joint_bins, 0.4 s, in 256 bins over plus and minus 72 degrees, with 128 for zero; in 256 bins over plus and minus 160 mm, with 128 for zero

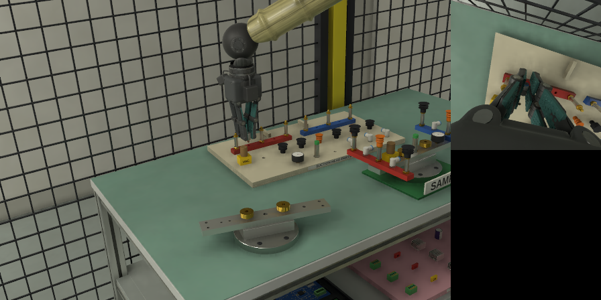R joints 108 9 34 57 -41 -62 55, 976 -120 62, 0 0 -100, -50 -87 0, 10. Torso joints 642. Base. Camera 298 936 570, 53 -75 -41, -83 -55 -7

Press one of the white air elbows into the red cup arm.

128 128 128 128 128 128 129 0 128 128 128 128
